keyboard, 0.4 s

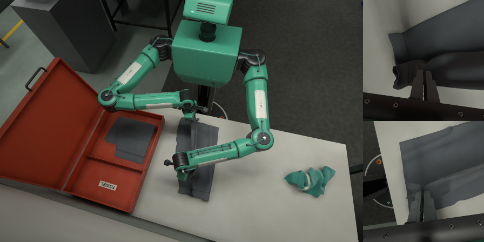R 37 974 498, 21 98 -6, -25 0 -97, 3. L 5 1023 190, 19 98 -9, 44 0 90, 3. Base. Camera 1944, -3 89 45, 100 4 0

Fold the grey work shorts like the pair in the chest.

R> x3 L> d11 r1 s2 x3 B 0 -13 0.1
